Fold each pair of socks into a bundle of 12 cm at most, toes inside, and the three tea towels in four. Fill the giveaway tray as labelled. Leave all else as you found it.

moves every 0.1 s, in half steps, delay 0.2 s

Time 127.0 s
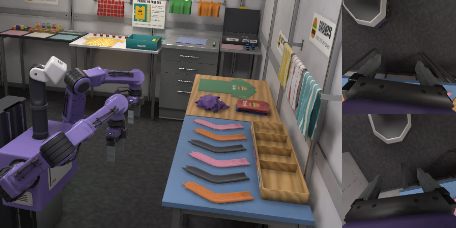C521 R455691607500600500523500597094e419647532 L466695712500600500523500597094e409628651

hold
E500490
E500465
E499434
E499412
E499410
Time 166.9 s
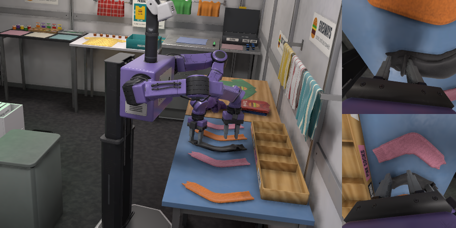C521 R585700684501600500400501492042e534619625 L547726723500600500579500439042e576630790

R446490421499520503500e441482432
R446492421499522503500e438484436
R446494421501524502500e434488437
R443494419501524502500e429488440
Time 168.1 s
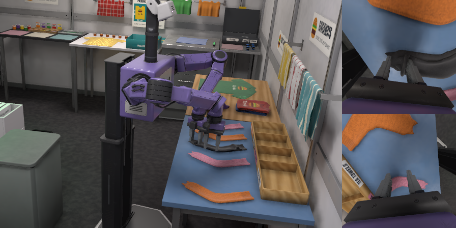C521 R556695641501600500405501532042e496614591 L547726723500600500579500439042e576630790

R474500464
R485502478499506503500
hold
hold
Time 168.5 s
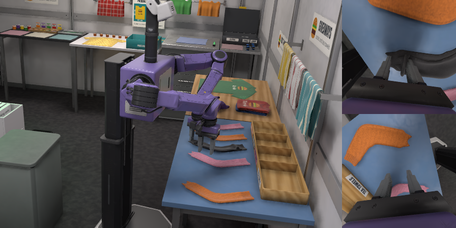C521 R550695633501600500408501540042e483618586 L547726723500600500579500439042e576630790

hold
hold
L500502500
L500504500
L500506500
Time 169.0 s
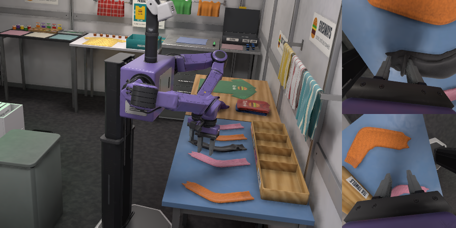C521 R549696632500600499409501541042e483618586 L547726723500600500579500439042e576630790

L500506500
L500506500
hold
hold
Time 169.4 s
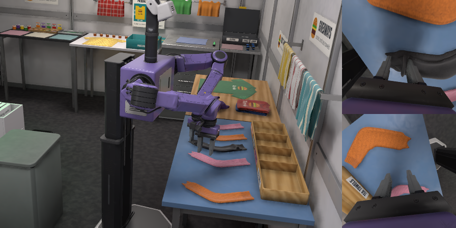C521 R549696632500600499409501541042e483618586 L547727723500600500579500439042e576631790

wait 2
L500504500500500500494
L501504497
L503504497501500502494
L505504496
L505504496501500502491
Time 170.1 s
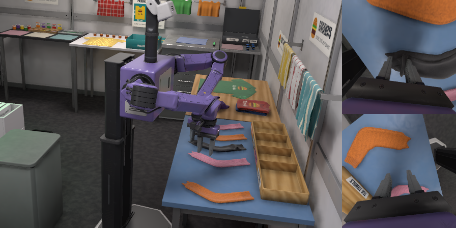C521 R549696632500600499409500541042e483618586 L548727722501600500579499439031e576631789

L505504496
L505504496500500500495
L505504496
L505504496500500500494
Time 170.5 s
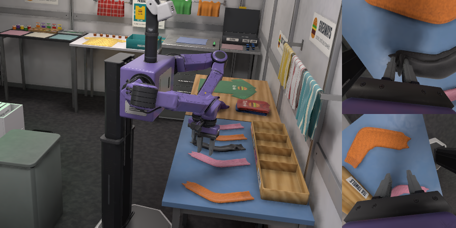C521 R549696632500600499409501541042e483618586 L548727722500600500579500439017e576631789

L507504496
L507504496500500500497
L507504496
L505504496
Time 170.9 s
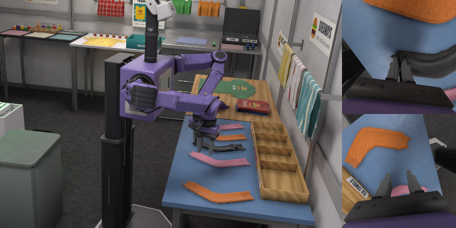C521 R549696632500600499409501541042e483618586 L549727721501600500579499439011e576630789

L507504496
hold
hold
hold
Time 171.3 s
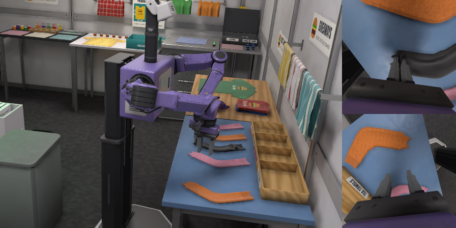C521 R549696632500600499409501541042e483618586 L550727721501600500579499438007e576630789

hold
L501496497
L505490494501498502500
L508480491501496502500
L512472490501494502500
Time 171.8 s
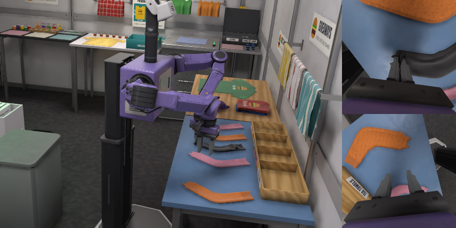C521 R549696632500600499409500541042e483618586 L550726720500600500579500439007e576630788

R500498500 L515466487500492500500
L519468486500490500500
L522470485500488500500
L524474484500488500500
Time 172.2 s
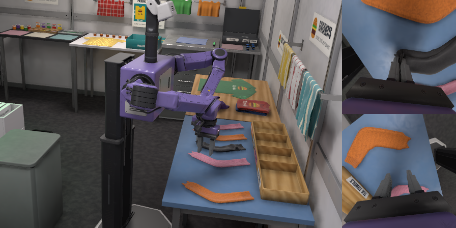C521 R549695632500600499409501541042e483618586 L553721718500600500582500442007e576626788

L528478481500486500500e499492498
L529482480500484500500
L529486480500482500500
L532488482500482500500
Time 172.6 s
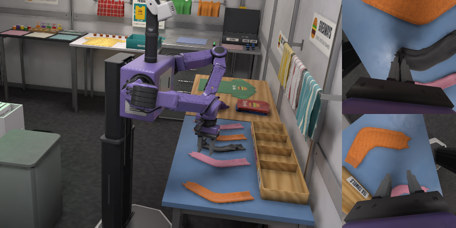C521 R549695632500600499409501541042e483618586 L558717715500600500586500450007e575624788

L534492483500482500500
L536494482500482500500
L538498486500482500500
L538502488500484500500e503508495
